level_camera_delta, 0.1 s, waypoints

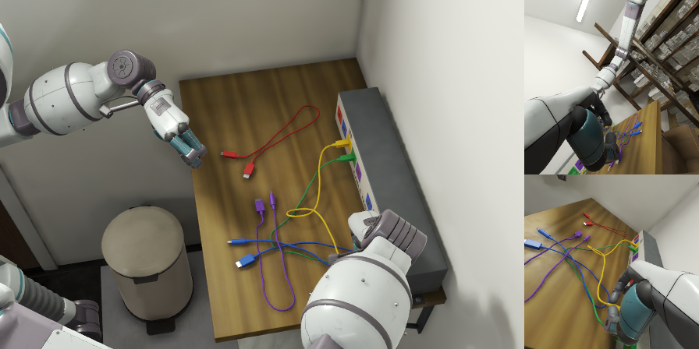R 196 1162 622, 7 99 -11, -7 11 99, 0, tips 24 43 133, 28 67 136, 9 56 78. L -147 1089 812, 51 76 -41, -39 63 67, 6, tips 24 -39 133, 26 -77 135, 9 -55 93. Base. Camera 1205, -1 81 59, 100 1 0

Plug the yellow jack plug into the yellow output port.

R500500500t501507497i500492496m500500500 L500500500499501501501t499500500i500500501m500500500 B500500500
